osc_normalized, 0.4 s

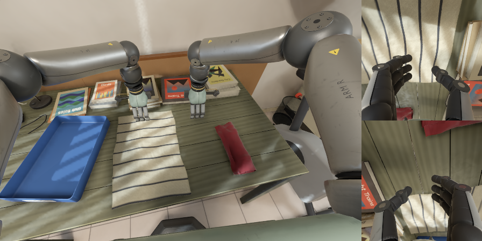R 644 -130 127, 0 -1 -100, -100 1 0, 41, tips 0 -30 145, 23 29 147, 0 29 147, -23 29 147. L 656 127 124, 1 0 -100, 100 1 1, 42, tips 0 31 145, 23 -29 147, 0 -29 147, -23 -28 147. Base. Camera 160 -6 664, 63 -7 -78, -10 -99 0

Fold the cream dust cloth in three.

[-0.004, -0.001, 0.000, 0.000, 0.000, 0.000, 0.34, 0.000, 0.000, 0.000, 0.000, 0.000, 0.000, 0.000, 0.000, 0.000, 0.000, 0.000, 0.000, -0.008, -0.001, -0.003, -0.003, 0.005, -0.008, 0.33, 0.000, 0.000, 0.000, 0.000, 0.000, 0.000, 0.000, 0.000, 0.000, 0.000, 0.000, 0.000, -0.143, 0.390, 0.088]
